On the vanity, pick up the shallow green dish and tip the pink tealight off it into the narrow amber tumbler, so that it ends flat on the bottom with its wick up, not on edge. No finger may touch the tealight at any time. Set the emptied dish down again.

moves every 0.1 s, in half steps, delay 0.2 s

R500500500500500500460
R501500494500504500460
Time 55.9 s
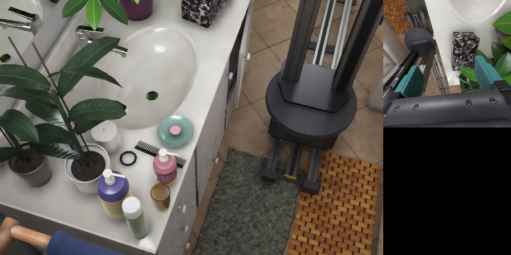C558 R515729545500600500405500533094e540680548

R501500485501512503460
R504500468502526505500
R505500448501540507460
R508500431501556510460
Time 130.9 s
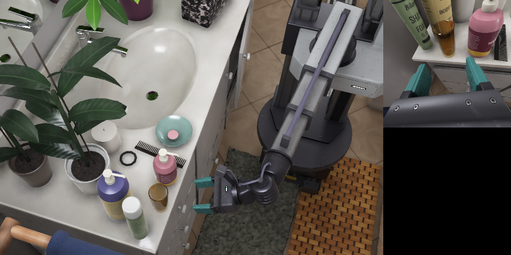C558 R496794375406534506507500600066e553777394

hold
hold
hold
R499500502498500499494
R499504511495502497500
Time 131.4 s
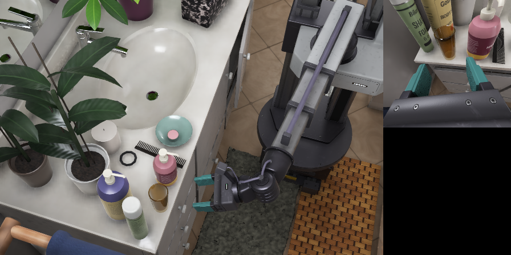C558 R496792375406534506507500600066e553776394

R496508523491504495500
R493516546480508491500
R490522568470512488494
R490530590459516484500
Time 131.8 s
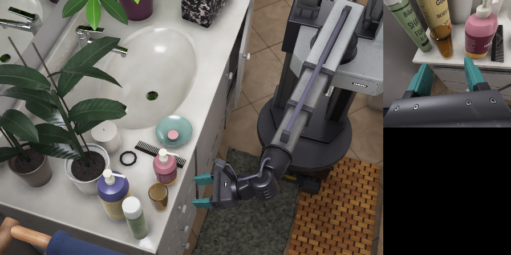C558 R495794379407537507509506599060e553776398

R493534601453520481494
R498536608450524479500
R502534608450526479494
R510532608447528480500
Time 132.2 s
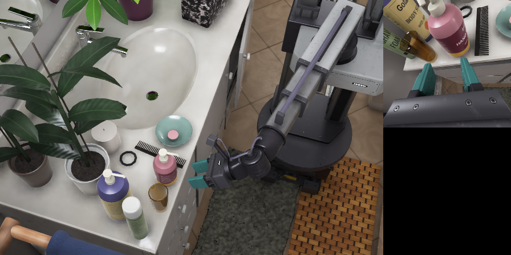C558 R494801400414551505526536589044e550776416

R514532608445530479494
R519530606443532480500
R525528605443534480494
R529524600443536480500
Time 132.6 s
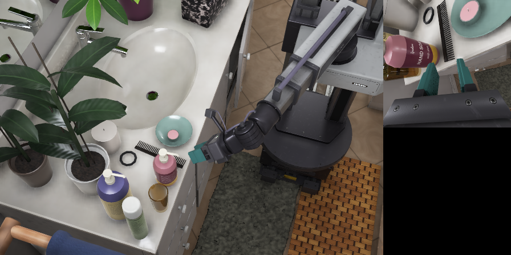C558 R496806418421562500546558568036e551776437

R532520595444536481500
R532516583450534484500
R531512569458528486500
R523508549469520490500
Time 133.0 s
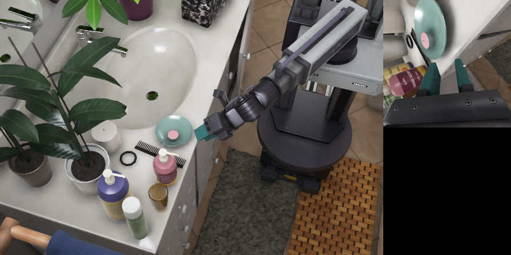C558 R502810437429570493565570530030e555776458

R517506532479514493497
R507502513490508497500
R503502504
hold
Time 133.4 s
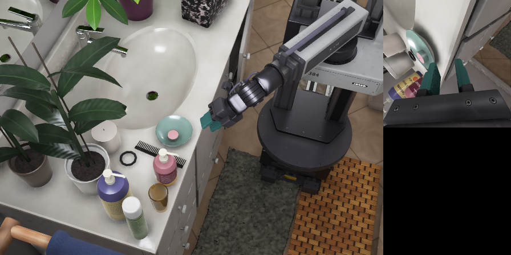C558 R506811444431572489571570511027e558776466

R500500500
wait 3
R472500496
R447498492
R431498489499500502500
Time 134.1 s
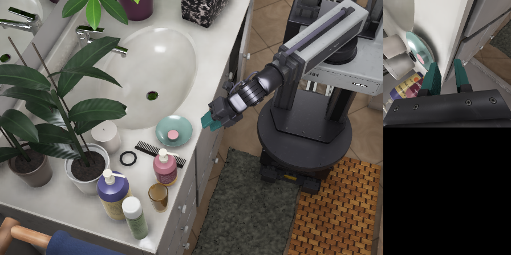C558 R505811444431572489571570511027e557776465

R437498491
R449498493
R466498495
R483498498
